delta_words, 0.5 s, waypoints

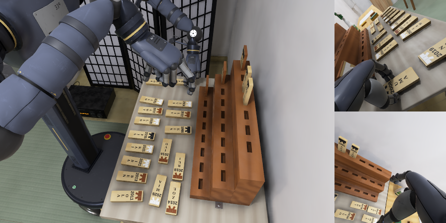R -17 380 421, 0 100 0, 93 0 -36, 96, tips 15 -12 123, 24 105 124, 6 106 125, -10 40 67, -21 39 59. L 64 769 857, -1 100 -2, 15 2 99, 33, tips 15 -22 124, 24 -70 126, 6 -70 126, -10 -40 66, -21 -39 60. Base. Camera 1585, -4 76 65, 100 5 0

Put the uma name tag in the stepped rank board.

R right 1 tipright 1t500500500i500500500m499500500r500500499l500500500 L down 2 tipaway 0 close 18t503469490i498515496m499516495r500500497l500500497 B499500500
